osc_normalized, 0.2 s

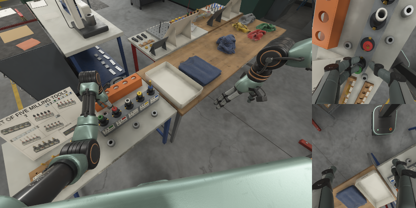R 395 -397 419, 0 0 -100, 0 100 0, 126, tips 0 -75 146, 12 74 147, -12 74 147. L 599 210 233, 6 1 -100, -64 -77 -5, 20, tips 0 19 145, 12 -18 147, -12 -18 146. Base. Camera 126 -14 875, 56 -9 -82, -16 -99 0

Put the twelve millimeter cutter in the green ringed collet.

[0.000, 0.000, 0.000, 0.000, 0.000, 0.000, -1.00, 0.000, 0.000, 0.000, 0.000, 0.000, 0.000, 0.000, 0.000, 0.000, -0.139, 0.227, -0.067, -0.005, 0.007, 0.001, 0.68, 0.000, 0.000, 0.000, 0.000, 0.000, 0.000, 0.000, 0.000, 0.000, 0.000, 0.000, 0.000]
